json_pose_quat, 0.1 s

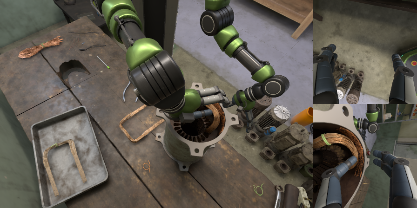R 589 280 986, -35 80 -48, -21 43 88, 38, tips 0 -28 146, 12 27 146, -12 27 147. L 446 458 665, 37 -5 -93, -48 -86 -15, 126, tips 0 75 145, 12 -74 147, -12 -74 147. Camera 845 159 1403, -50 -7 -87, -17 99 1
{"right": {"position": [0.589, 0.280, 0.986], "rotation": [0.099, 0.186, -0.841, -0.499], "gripper": 0.038, "thumb": [0.000, -0.028, 0.146], "index": [0.012, 0.027, 0.146], "middle": [-0.012, 0.027, 0.147]}, "left": {"position": [0.446, 0.458, 0.665], "rotation": [0.025, -0.946, 0.261, -0.191], "gripper": 0.126, "thumb": [0.000, 0.075, 0.145], "index": [0.012, -0.074, 0.147], "middle": [-0.012, -0.074, 0.147]}}

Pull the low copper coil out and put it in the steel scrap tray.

{"right": {"position": [0.586, 0.283, 0.963], "rotation": [0.099, 0.186, -0.841, -0.498], "index": [0.012, 0.026, 0.146]}}
